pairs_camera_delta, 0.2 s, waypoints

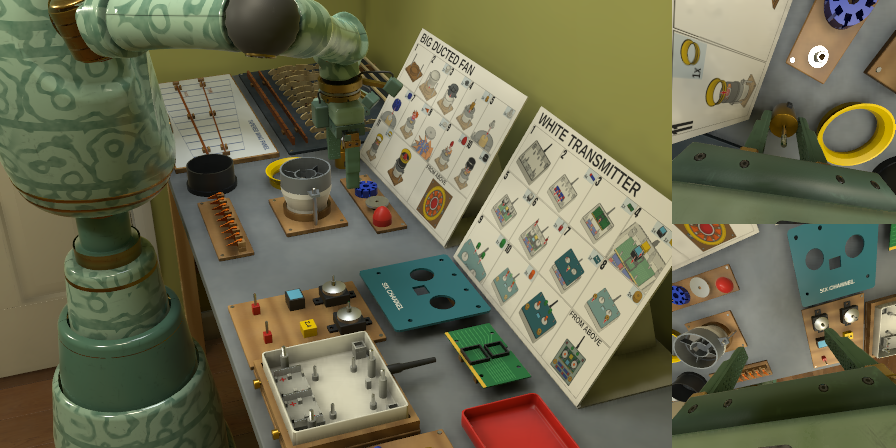R 12 -95 1509, 4 88 48, 25 46 -85, 108. L 15 -156 1937, 3 87 48, -85 28 -44, 35. Base. Camera 859, -3 -87 -49

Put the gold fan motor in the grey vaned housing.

R: position x=+0 y=+0 z=+0 | L: position x=-7 y=-15 z=-29 grip=-6
